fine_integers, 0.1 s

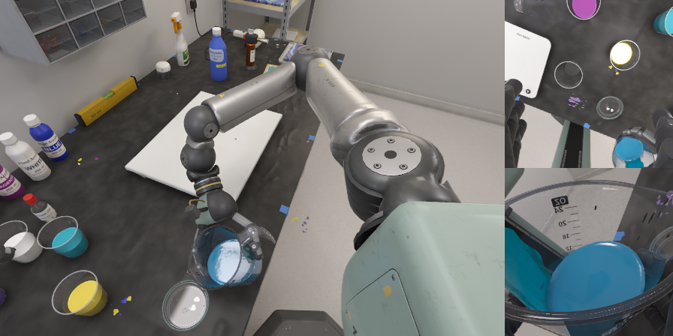R 291 -214 107, -38 80 -47, 87 13 -48, 90, tips 0 -56 145, 23 53 146, 0 51 146, -23 50 146. L 558 -56 324, 0 0 -100, 0 -100 0, 126, tips 0 76 145, 23 -74 147, 0 -74 147, -23 -74 147. Camera 274 -22 627, -3 -65 -76, -100 -2 5
29149,-21403,10720,-15571,-13690,-3457,8961,0,-5595,14489,2303,5340,14636,0,5136,14621,-2303,4966,14636,55797,-5632,32430,-31389,11,33,12610,0,7574,14486,2303,-7406,14654,0,-7406,14654,-2303,-7406,14654

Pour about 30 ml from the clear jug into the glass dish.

29000,-19730,9839,-15982,-12964,-2125,7507,0,-4707,14570,2303,4984,14657,0,4454,14638,-2303,4402,14646,55743,-5627,32459,-31403,9,17,12610,0,7574,14486,2303,-7406,14654,0,-7406,14654,-2303,-7406,14654
